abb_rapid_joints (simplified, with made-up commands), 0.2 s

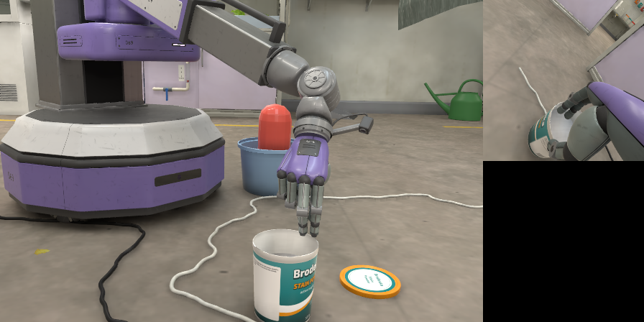R joints -3 68 208 -41 -57 83, 752 -56 153, 0 -1 -100, 49 -87 1, 42, tips 15 19 122, 24 76 123, 7 77 123, -8 31 79, -18 32 70. Torso joints 116. Camera 1133 -574 402, -71 67 -23, 68 73 2
MoveAbsJ [-3.1,67.5,207.5,-40.7,-56.7,83.1], v10, fine, tool0;
g_MoveTo 42.3;
Set_thumb [14.5,19.0,122.2];
Set_index [24.2,76.1,123.1];
Set_middle [6.8,76.5,123.1];
Set_ring [-8.5,31.3,78.6];
Set_little [-17.8,32.4,69.9];
Set_torso [116.3];

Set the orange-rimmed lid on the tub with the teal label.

MoveAbsJ [-7.2,68.5,218.5,-39.9,-58.1,82.7], v300, fine, tool0;
g_MoveTo 45.8;
Set_thumb [14.6,17.1,122.2];
Set_index [23.7,78.0,123.1];
Set_middle [5.8,79.2,123.1];
Set_ring [-8.5,30.7,77.5];
Set_little [-17.5,32.5,69.7];
